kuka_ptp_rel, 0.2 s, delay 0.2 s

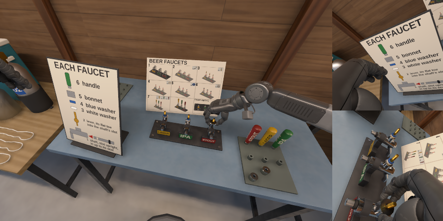R joints 65 70 -74 103 97 -52 -29, 440 -290 126, -1 -1 -100, 58 82 -2, 19, tips 13 32 123, 25 65 125, 5 66 125, -10 40 62, -21 39 56. L joints 88 61 -36 127 86 -115 57, 340 269 424, 0 0 -100, -100 0 0, 96, tips 15 12 123, 21 -106 124, 4 -106 125, -13 -107 122, -28 -104 102. Torso joints 386. Base. Head -9 45. Camera 70 -13 620, 69 -11 -71, -16 -99 0

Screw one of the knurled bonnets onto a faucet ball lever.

R: PTP_REL {A1 -1.16, A2 -0.42, A3 0.55, A4 5.02, A5 -16.09, A6 -5.25, A7 26.66}
R: GRIP(4.6)
R: SET_thumb({thumb_x -0.4, thumb_y -11.4, thumb_z 6.2})
R: SET_index({index_x 1.3, index_y 5.7, index_z 2.5})
R: SET_middle({middle_x 0.3, middle_y 5.5, middle_z 2.7})
R: SET_ring({ring_x 0.1, ring_y 0.5, ring_z -1.4})
R: SET_little({little_x -0.2, little_y 0.6, little_z -1.4})
